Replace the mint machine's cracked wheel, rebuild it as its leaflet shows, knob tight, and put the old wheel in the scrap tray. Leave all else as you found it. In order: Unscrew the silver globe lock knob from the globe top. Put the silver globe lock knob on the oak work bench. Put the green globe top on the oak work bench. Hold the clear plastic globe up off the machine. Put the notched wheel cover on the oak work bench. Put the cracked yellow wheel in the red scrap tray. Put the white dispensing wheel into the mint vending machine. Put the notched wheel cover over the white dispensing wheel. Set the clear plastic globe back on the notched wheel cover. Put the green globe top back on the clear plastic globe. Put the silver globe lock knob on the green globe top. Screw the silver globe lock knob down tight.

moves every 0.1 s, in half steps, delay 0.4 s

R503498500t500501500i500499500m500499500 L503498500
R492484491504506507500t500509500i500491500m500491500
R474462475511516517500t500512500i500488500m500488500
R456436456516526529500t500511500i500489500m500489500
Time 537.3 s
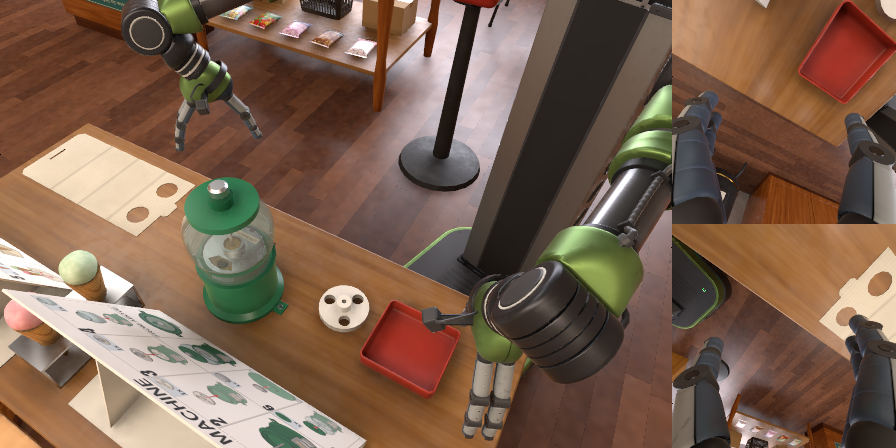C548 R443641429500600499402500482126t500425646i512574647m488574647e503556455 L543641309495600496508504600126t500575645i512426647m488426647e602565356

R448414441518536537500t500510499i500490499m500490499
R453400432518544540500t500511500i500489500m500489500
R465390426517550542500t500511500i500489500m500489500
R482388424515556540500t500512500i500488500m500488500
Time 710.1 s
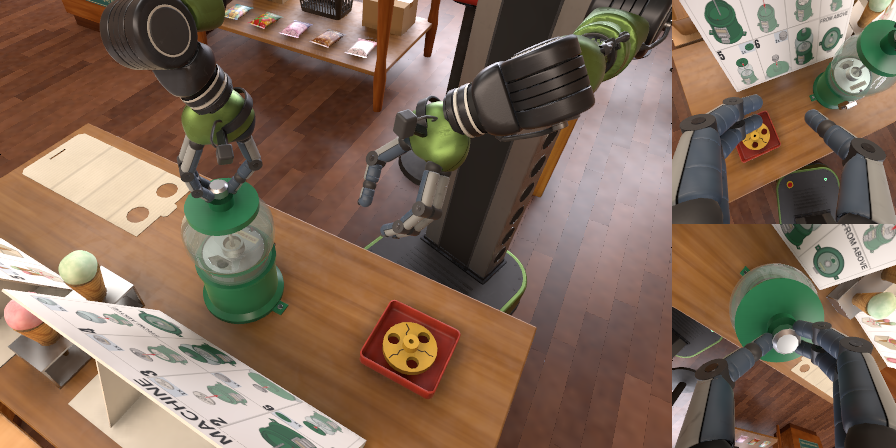C548 R458616367483598501402483498018t500483644i512518646m488517646e496540438 L514608348447579468448500586044t500531645i512470647m488470647e608576417

R496496501496662501500
R496496501496662501500
R496496504496662501500
R496496504496654501500
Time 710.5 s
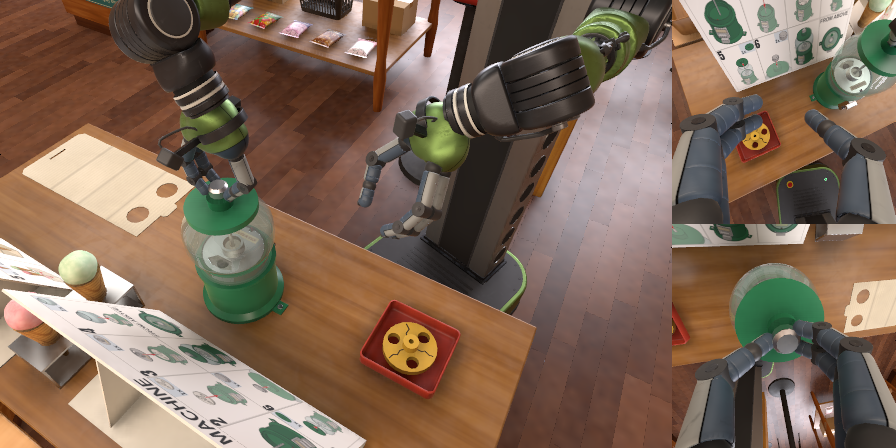C548 R458616367488598513426482565018t500483644i512518646m488517646e499548445 L514609347447579468448500586044t500531645i512470647m488470647e608576417

R497496503496614501500
hold
Rt500532482m500474487
hold
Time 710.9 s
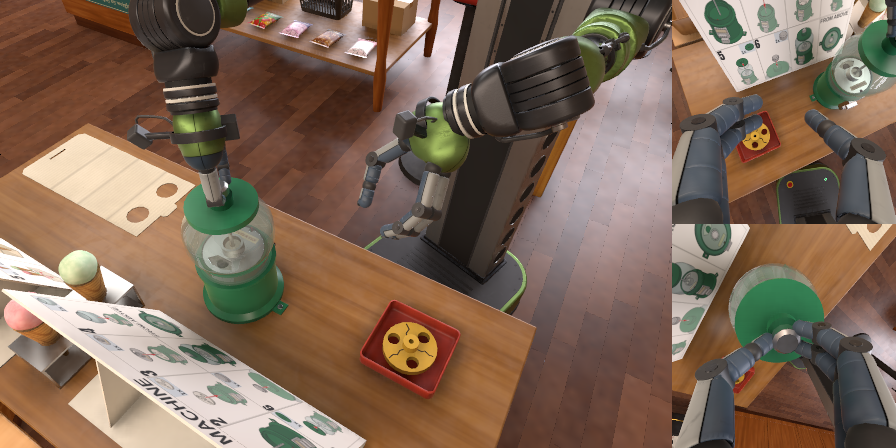C548 R457616367501598518502482598018t500482644i512517646m488517646e504553449 L514609347447579468448500586044t500531645i512470647m488470647e608576417

hold
hold
Rt500525488i500480491m500480491
R501496504500498500500t500509497i500493498m500493498
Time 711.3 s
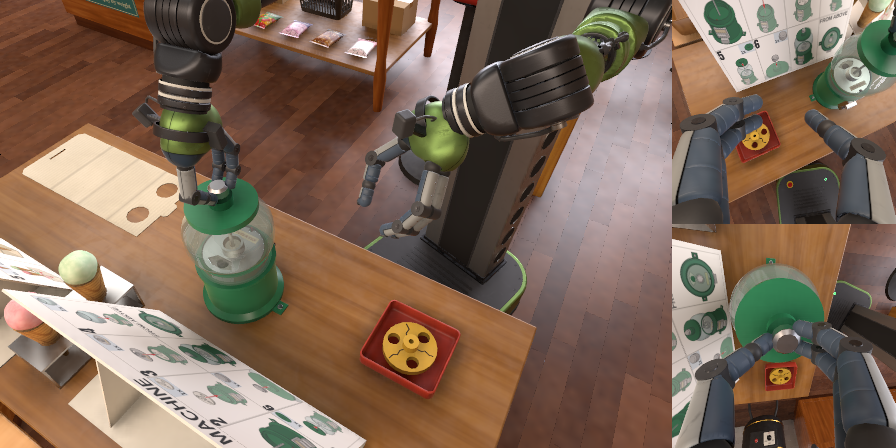C548 R457616367507599514539484591018t500482644i512517646m488517646e505554449 L514608348447579468448500586044t500531645i512470647m488470647e608576417

R501496504500494500500t500499500i500501500m500501500
R503496503500486500500t500498500i500502500m500502500
R503496503500448500500t500498500i500503500m500503500
R506498503500406500500t500497500i500504500m500504500
R506498503500372500500t500493500i500507500m500508500
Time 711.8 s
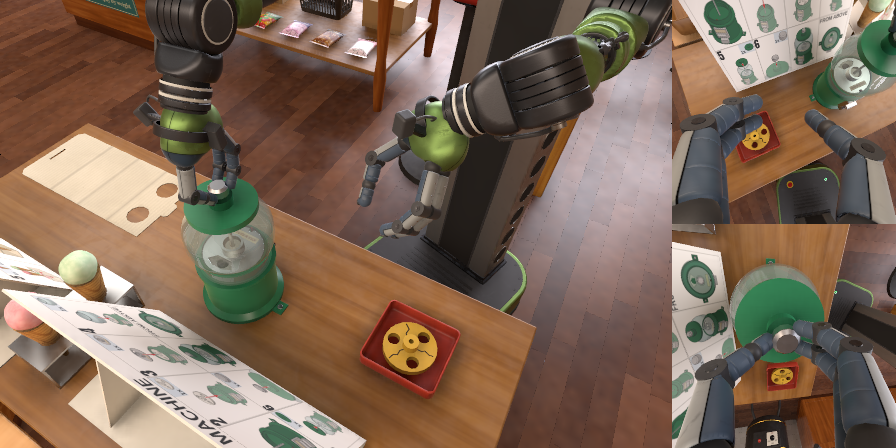C548 R457616367507599515539484591020t500481645i512518646m488517646e505554449 L514608348447579468448500586044t500531645i512470647m488470647e608576417

R507498502500356500500t500492500i500505500m500506500
R506498500499348499500t500493500
R504496502499346499500t500498500
R504496502497346497500t500501500
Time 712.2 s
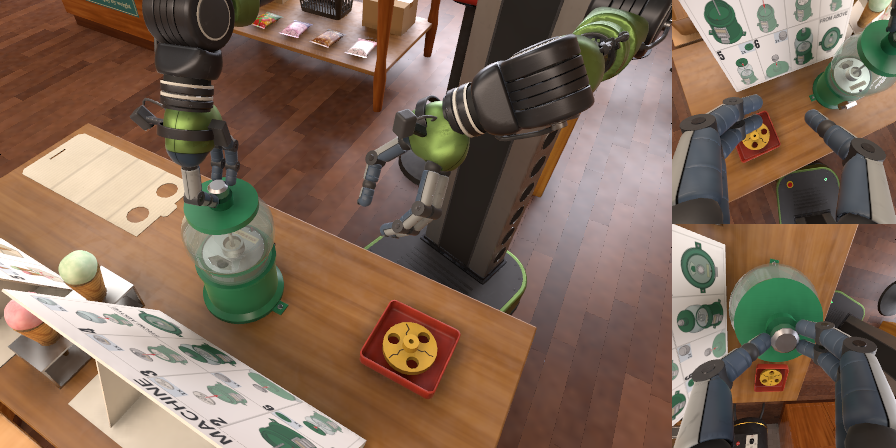C548 R458616367500599517502483599030t500476645i512523647m488522646e503553449 L514608348447579468448500586044t500531645i512470647m488470647e608576417

R504498504497346497500
R504498504499346499500
R504498507499346499500
R504496507500346497500
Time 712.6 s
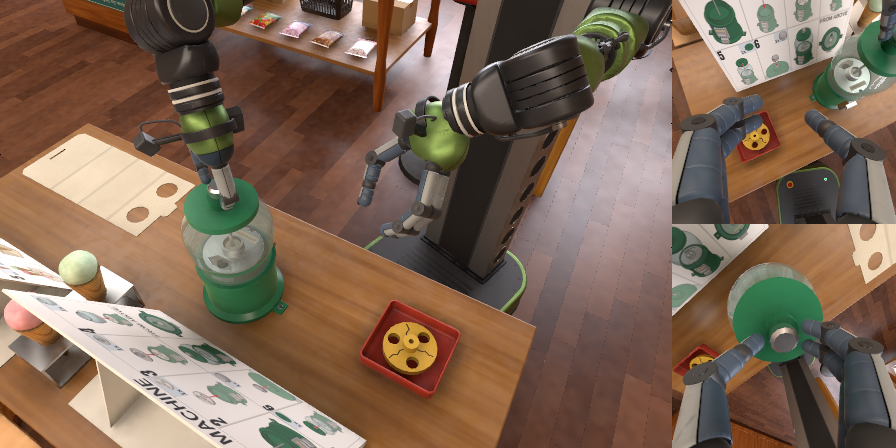C548 R458616367489598514437482576039t500470645i512526647m488526646e499548445 L514608348447579468448500586044t500531645i512470647m488470647e608576417

R504496507501346499500
R504496507501346499500
R503496509501346499500
R503496509501346499500
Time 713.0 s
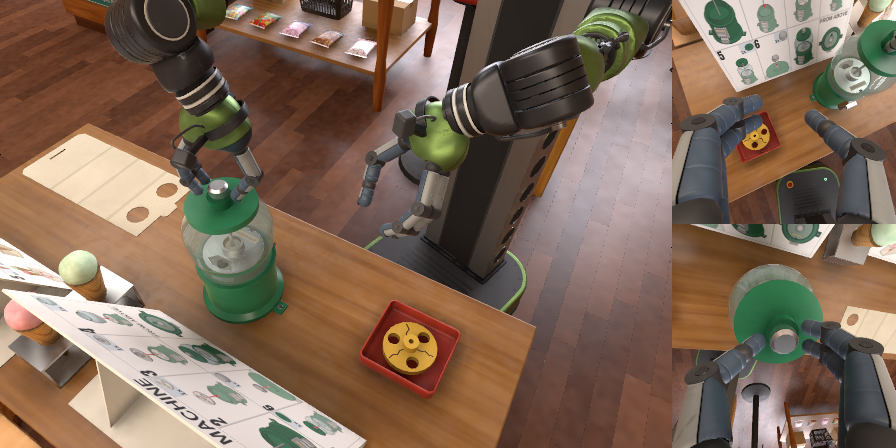C548 R458616368483598501402482505037t500472645i512526647m488526646e496540439 L514608348447579468448500586044t500531645i512470647m488470647e608576417

R500496508501346499500
R500496508503346500500
R500496506503354500500
R501496507504392502500
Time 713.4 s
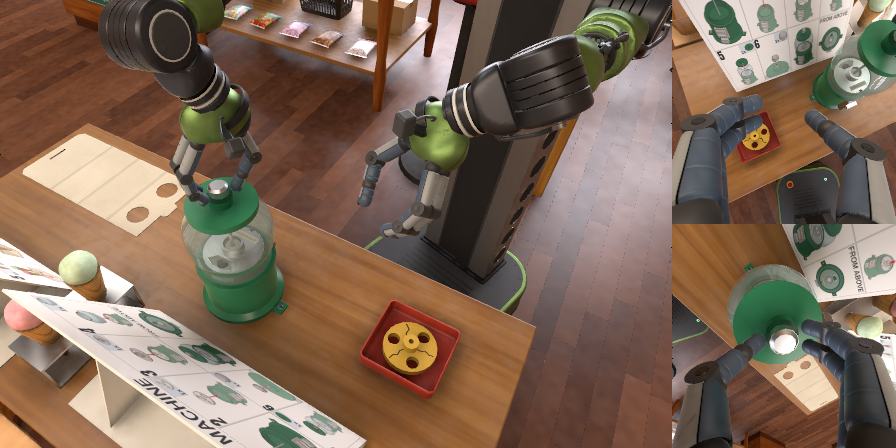C548 R457616368487598488429482432037t500472645i512526647m488526646e495533433 L514608348447579468448500586044t500531645i512470647m488470647e608576417

hold
R503496506501472501500
hold
R501498504
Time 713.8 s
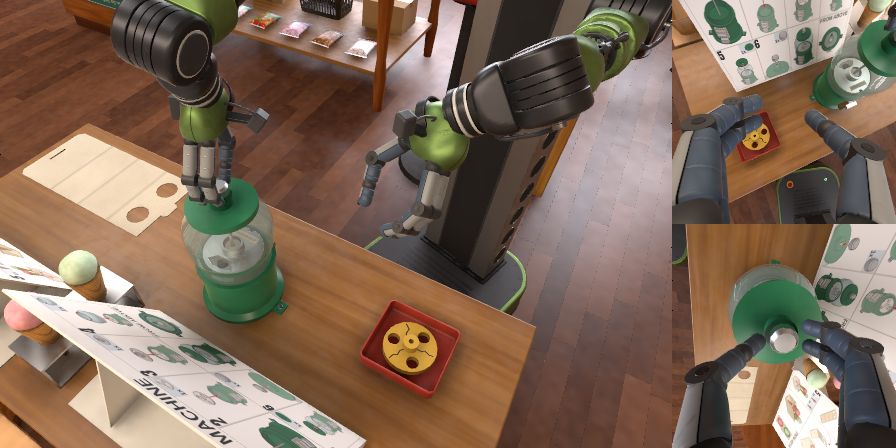C548 R457616368500599483500483401037t500472645i512526647m488526646e498536433 L514608348447579468448500586044t500531645i512470647m488470647e608576417

R501498504500500500500
hold
hold
hold
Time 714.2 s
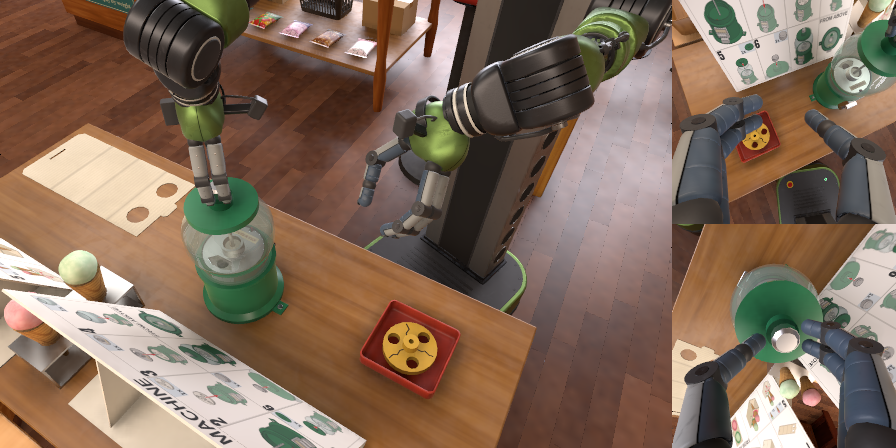C548 R457616368503599484519484403037t500472645i512526647m488526646e500537434 L514608348447579468448500586044t500531645i512470647m488470647e608576417

hold
hold
R503498506
hold
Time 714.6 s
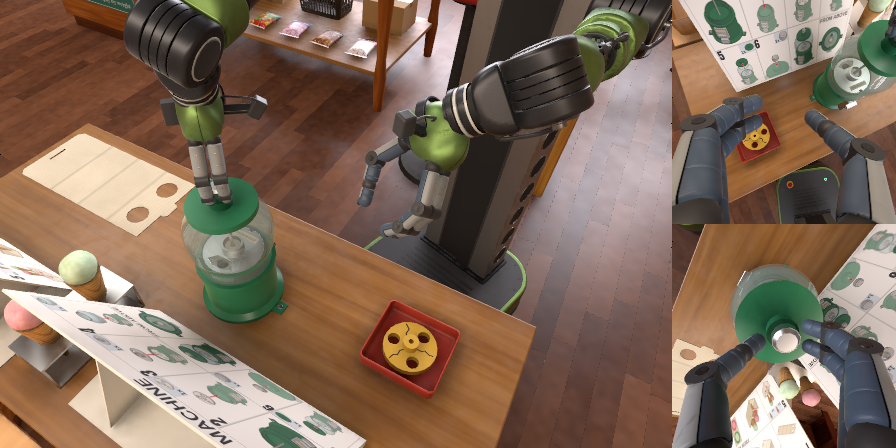C548 R457616368503599484519484403037t500472645i512526647m488526646e499537434 L514608348447579468448500586044t500531645i512470647m488470647e608576417

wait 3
R501498504500502500500t500507500i500492500m500492500
R501498504500504500500t500511500i500489500m500489500
R501498504500506500500t500511500
R503496503500514500500t500506498i500494498m500495498
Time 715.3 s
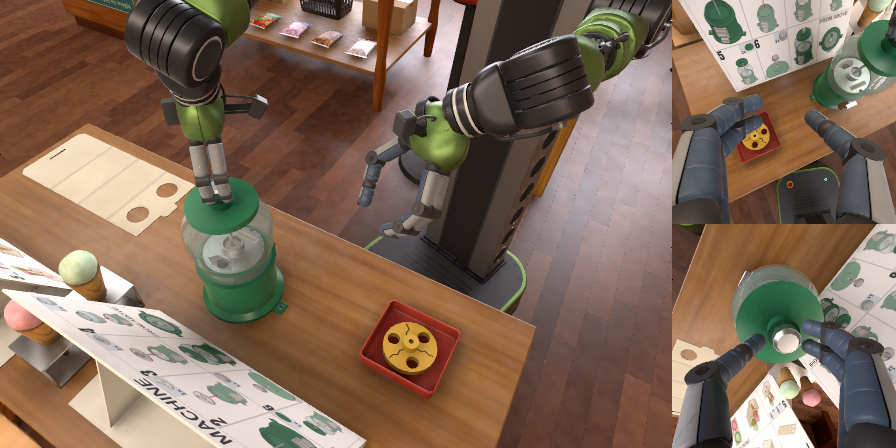C548 R457616368503599484519484403037t500472645i512526647m488526646e500538434 L514608348447579468448500586044t500531645i512470647m488470647e608576417

R504498504500544500500t500516492i500486494m500486494
R504498504500578500500t500528484i500476489m500476489
R504496504500604500500t500530482i500475488m500475488
R506496503500618500500t500531482i500473487m500472487
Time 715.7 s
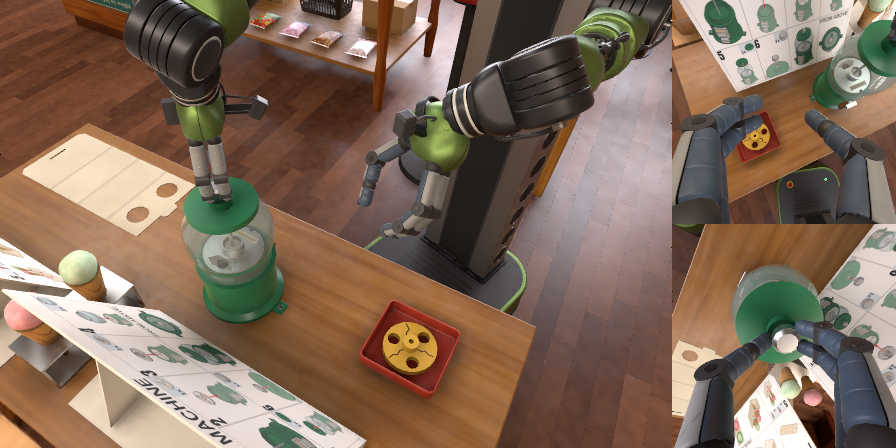C548 R457616368502599484516484402023t500480645i512519647m488520647e499537434 L514608348447579468448500586044t500531645i512470647m488470647e608576417

R504494504500624500500t500530483i500474488
R503494503500626500500t500529485m500471487
R501494504499626499500
R501494504499620499500
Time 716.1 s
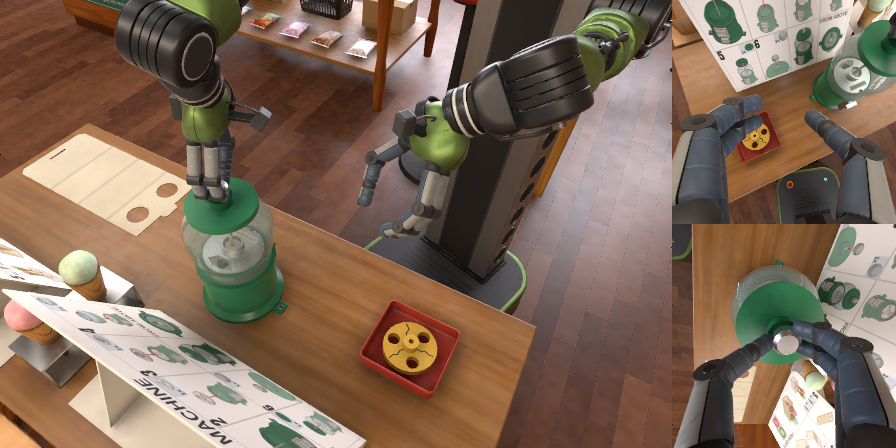C548 R458616368495599485471484406018t500483642i512516645m488519646e497533432 L514608348447579468448500586044t500531645i512470647m488470647e608576417

R501494507499590499500
hold
Rm500470486
R501496510500510500500
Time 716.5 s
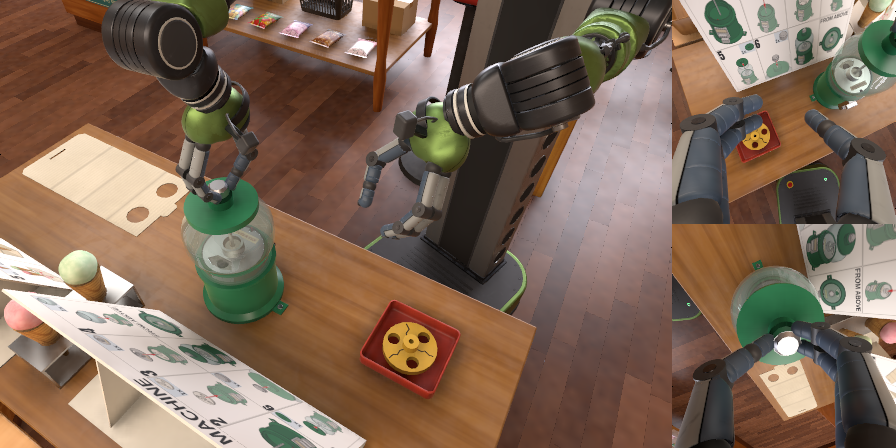C548 R459616367486599491419484443018t500483642i512516645m488520646e495535434 L514609347447579468448500586044t500531645i512470647m488470647e608576417

hold
hold
Rm500469485
R500496508500508500500
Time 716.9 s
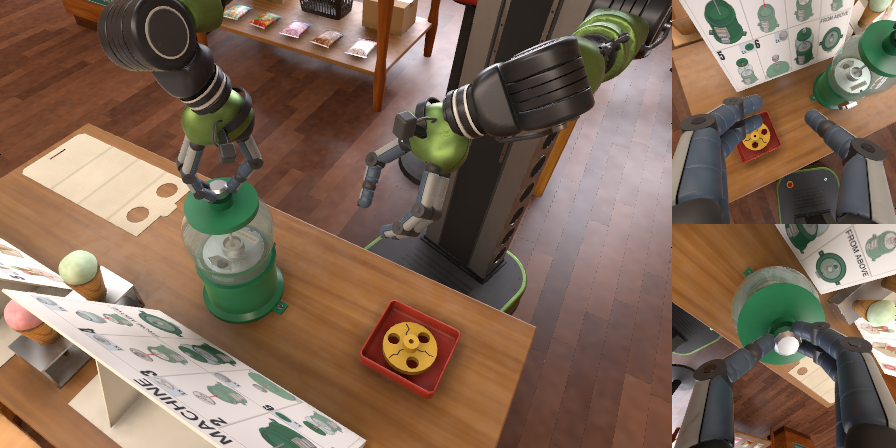C548 R459616367485599494408484463017t500484642i512516645m488520646e495537436 L514609347447579468448500586044t500531645i512470647m488470647e608576417

R500496508500548500500
R500494506499588501500
R501494507500588500500
hold
hold
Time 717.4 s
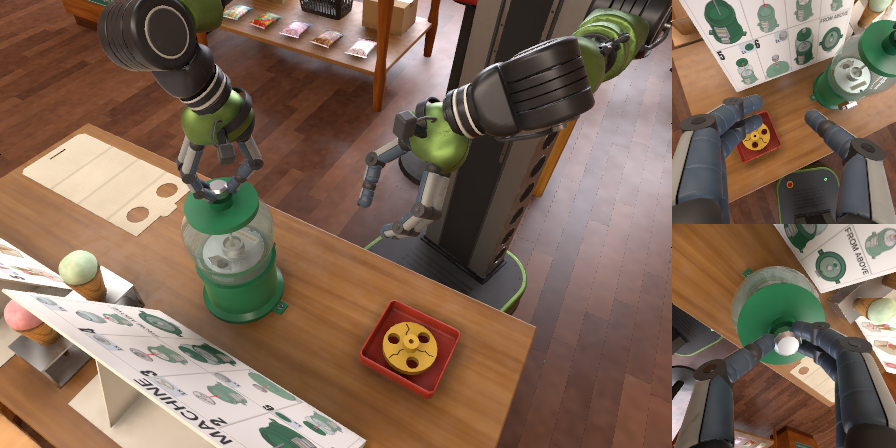C548 R459616367485599496406484469017t500484642i512516645m488520646e495537436 L514609347447579468448500586044t500531645i512470647m488470647e608576417

hold
R502494511499506501500
hold
Rt500528486i500477489m500468484
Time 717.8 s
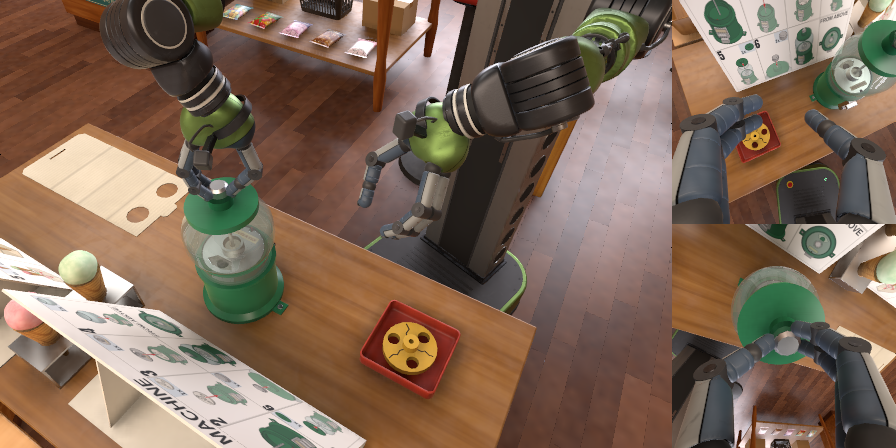C548 R458616367484599501401484503017t500484642i512515645m488520646e496541439 L514609347447579468448500586044t500531645i512470647m488470647e608576417

hold
R502496511500510500500
R501496510500550500500
R500496508500590500500
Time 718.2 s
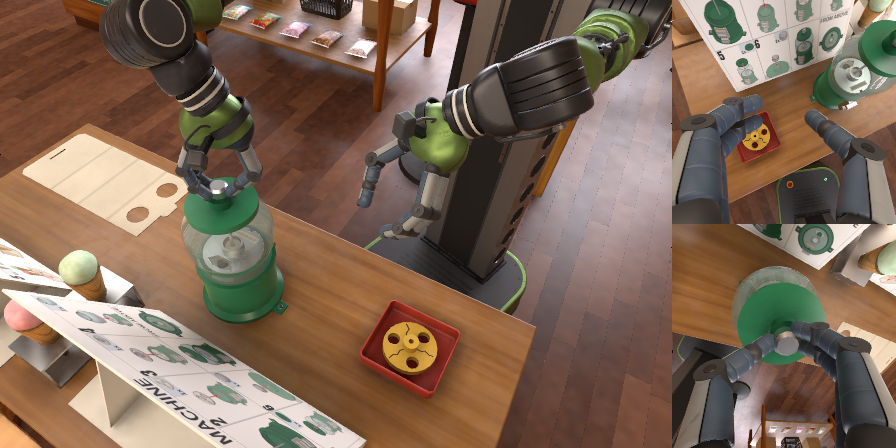C548 R458616367484599501401484506017t500484642i512515645m488520647e496541440 L514609347447579468448500586044t500531645i512470647m488470647e608576417

R503496509500588500500
R503496509500560500500
hold
hold
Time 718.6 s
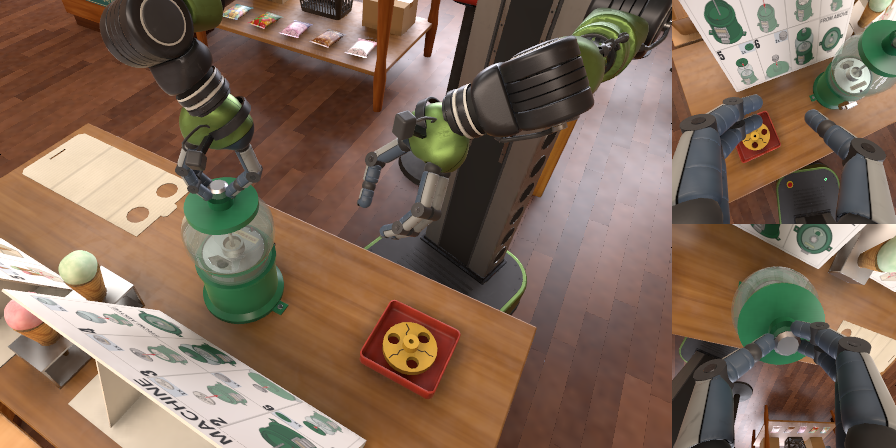C548 R458616367484599503403484516017t500483643i512515645m488520646e497543441 L514609347447579468448500586044t500531645i512470647m488470647e608576417

hold
hold
R504496510500534500500
R504496510500560500500
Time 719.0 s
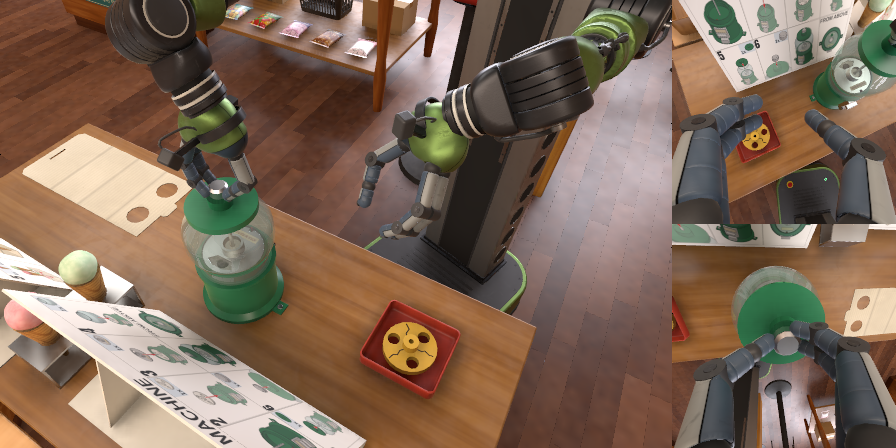C548 R458616366486599508413484546017t500483643i512514645m488520646e498545443 L514609347447579468448500586044t500531645i512470647m488470647e608576417

R504494510500560500500t500528486m500467483
hold
R505496512500520503500
R505496512500510503500
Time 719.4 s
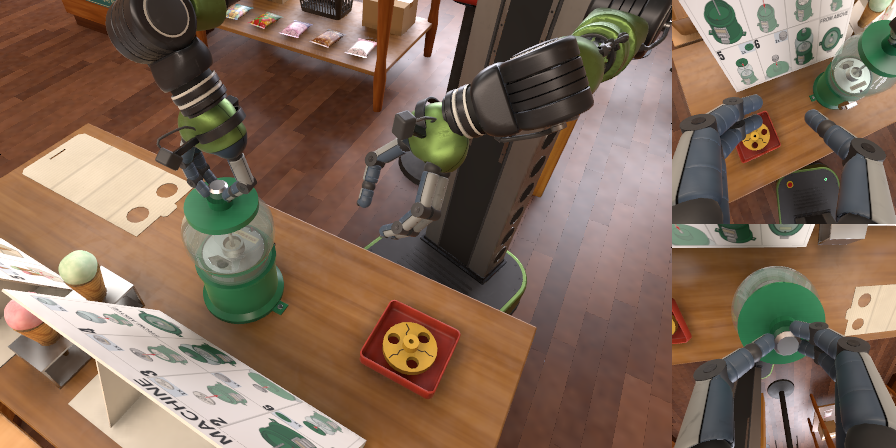C548 R458616366488599509418485556017t500483643i512514645m488520646e498547444 L514609347447579468448500586044t500531645i512470647m488470647e608576417

hold
hold
R504496510501552501500
R503496509501594501500
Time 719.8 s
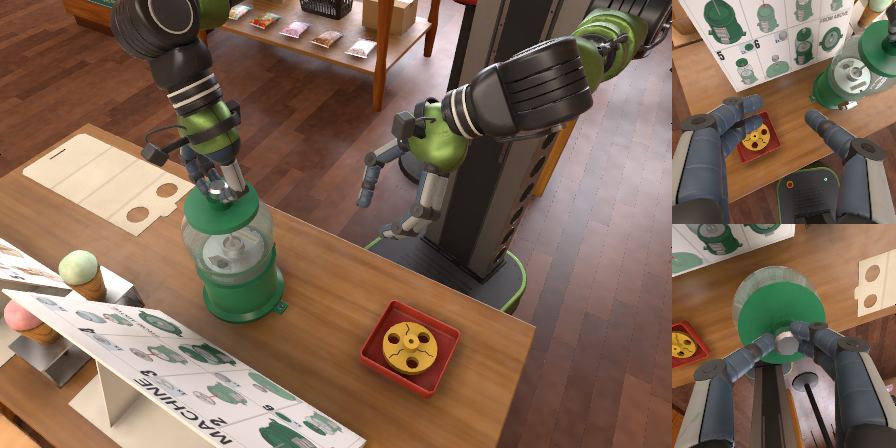C548 R458616366489599511428485568017t500483643i512514645m488520646e499548445 L514609347447579468448500586044t500531645i512470647m488470647e608576417

R503496509501594501500
R505494509500564500500t500530483i500477488m500471487
hold
Ri500483490 L504496504500500500500
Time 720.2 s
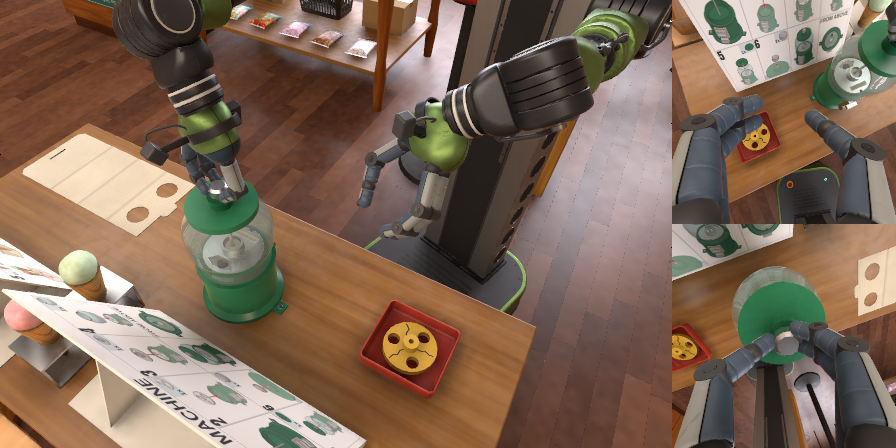C548 R457616366491599513441484579017t500483643i512514645m488520646e500550446 L514609347447579468448500586044t500531645i512470647m488470647e608576417

hold
hold
R512494510501532501500
R512494510501558501500
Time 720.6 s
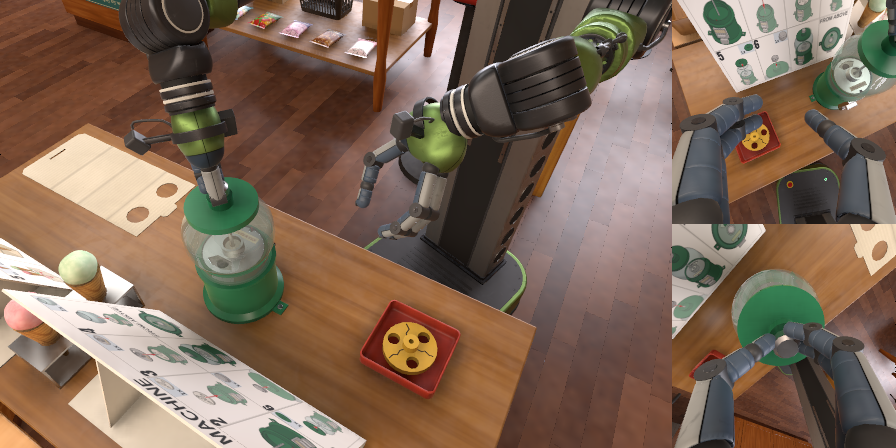C548 R456616366495599515465485592013t500484642i512508644m488520646e501552448 L513609347447579468448500586044t500531645i512470647m488470647e608576417

R512494510500558500500
hold
hold
Rt500528484i500490494
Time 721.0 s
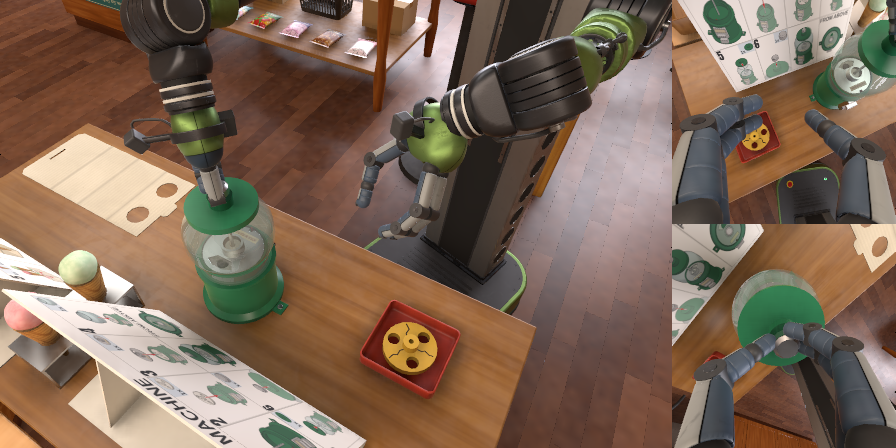C548 R456616366496599515471484595013t500484642i512507643m488520647e502552448 L514609347447579468448500586044t500531645i512470647m488470647e608576417

hold
hold
Rt500522489i500493496m500477490
Rt500508497i500498499m500492498
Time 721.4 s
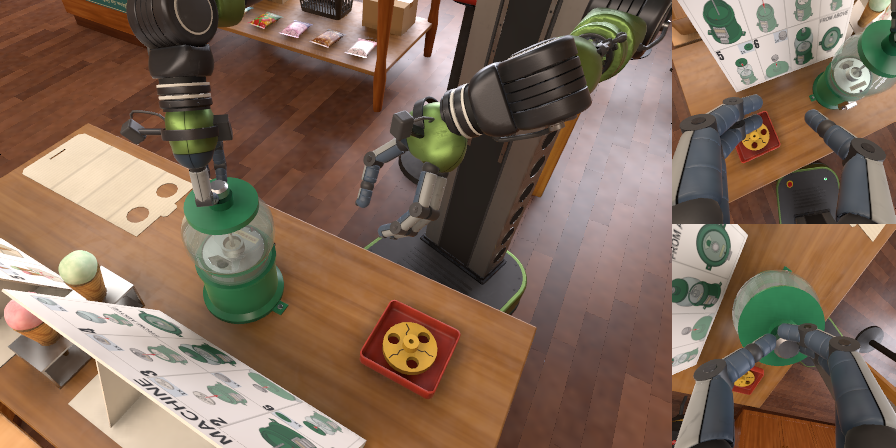C548 R456616366499599515491485598010t500484642i512502641m488521647e503553449 L514609347447579468448500586044t500531645i512470647m488470647e608576417

Rt500499500i500501500m500501500
R518492508t500498500i500503500m500502500
R518474508t500498500i500505501m500503500
R515454508501498501500t500498500i500507502m500504500
R505446520495488507500t500493501i500523505m500504499
R493450534488476514500t500491502i500528505
